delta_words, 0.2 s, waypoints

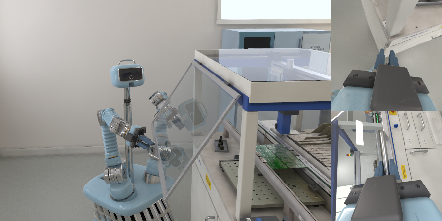R -70 571 1393, 74 21 -64, -30 95 -3, 18. L 91 647 1880, 65 70 -29, -41 0 -91, 16. Camera 1506, 0 28 96, 100 0 0

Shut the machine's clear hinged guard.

R right 44 down 29 away 6 tipaway 1 ccw 1 tipright 1 close 18 L right 0 tipaway 0
